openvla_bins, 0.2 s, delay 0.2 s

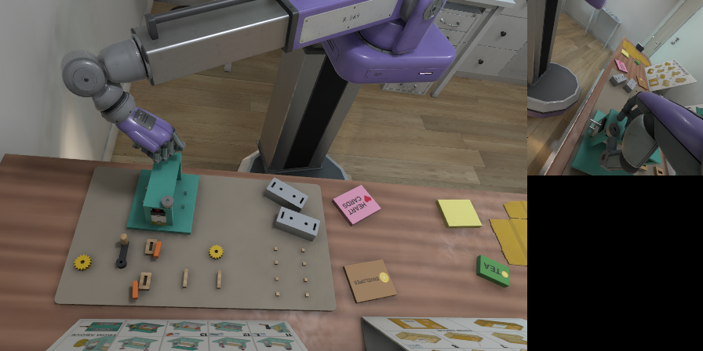R -233 -50 787, -18 56 81, 97 22 6, 15, tips 17 24 104, 17 72 105, 6 36 86, -9 32 78, -18 32 70. Base. Camera 766, 18 -57 -81

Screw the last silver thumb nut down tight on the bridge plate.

128 128 128 128 128 128 26 128 128 128 128 128 128 128 128 128 128 128 128 128 128 128 128 128 128
